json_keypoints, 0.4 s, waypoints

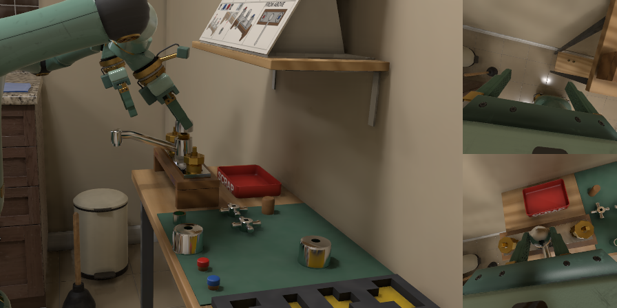R 551 -48 153, 57 1 -82, 0 -100 0, 39. L 473 309 120, 34 0 -94, 0 -100 0, 110. Base. Camera 298 -1183 385, 30 92 -25, 95 -30 4
{"right": {"points": [482.9, -48.7, 251.5, 551.3, -18.4, 153.0, 551.5, -77.7, 152.8]}, "left": {"points": [432.3, 309.0, 232.3, 473.0, 243.5, 119.7, 473.6, 373.5, 119.3]}, "base": [0.0, 0.0, 0.000]}

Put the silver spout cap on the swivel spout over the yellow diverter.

{"right": {"points": [482.9, -49.4, 242.6, 551.4, -38.2, 144.1, 551.4, -59.4, 144.0]}, "left": {"points": [432.2, 308.8, 232.4, 473.0, 243.4, 119.8, 473.6, 373.4, 119.5]}}
